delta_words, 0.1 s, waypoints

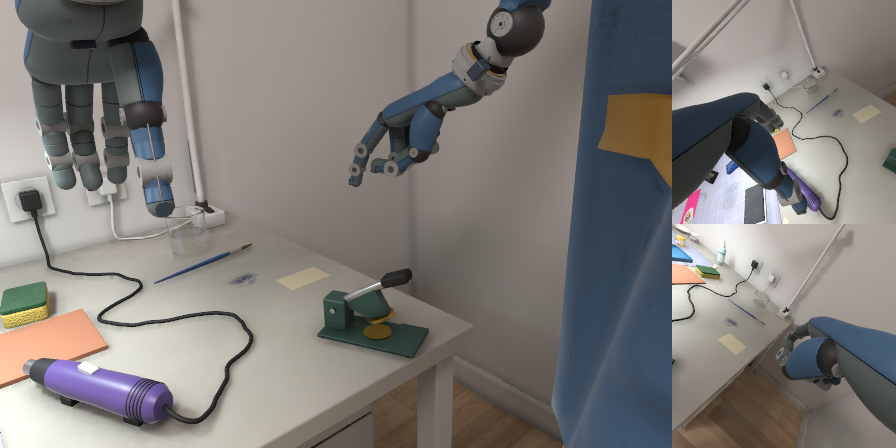R 117 254 904, -8 99 6, -78 -11 61, 0, tips 56 124 151, 50 175 193, 10 64 103, -18 60 95. L -240 134 563, 0 100 0, 62 0 -79, 154, tips 26 17 196, 37 -167 198, 7 -168 200, -22 -169 194. Camera 399, -2 33 94, 100 5 0

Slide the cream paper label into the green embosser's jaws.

R left 61 down 79 near 35 tipaway 3 ccw 9 tipleft 4t500500500i500500500m500500500r500500500 L right 0 tipaway 0
